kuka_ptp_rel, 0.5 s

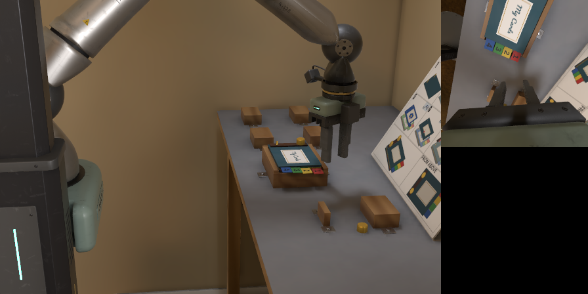R joints 70 43 -25 88 21 53 51, 76 -579 100, 0 -1 -100, 47 -89 0, 36. Torso joints 463. Base. Camera -1010 -226 535, 93 -10 -35, -11 -99 0

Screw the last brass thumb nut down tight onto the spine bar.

PTP_REL {A1 19.08, A2 0.47, A3 13.47, A4 -4.23, A5 -10.69, A6 0.46, A7 -61.42}
